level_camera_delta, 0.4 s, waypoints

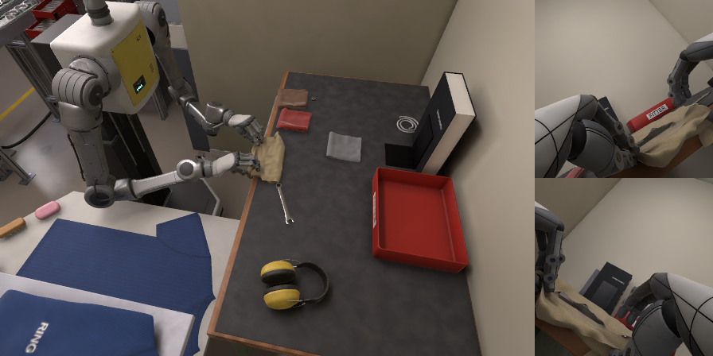R -65 883 750, 80 59 11, 59 -80 1, 43, tips 14 21 134, 25 80 135, 7 80 135, -11 81 131. L -44 886 892, 63 63 -44, -58 77 27, 0, tips 17 -43 135, 29 -52 135, 8 -54 136, -11 -48 129. Base. Camera 1820, -1 78 62, 100 1 0

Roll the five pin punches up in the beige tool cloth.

R498500488500500500499t500500500i500500500m499500500r500500500 L500500500500500500501t504471487i491515494m498509495r500500500 B500500500
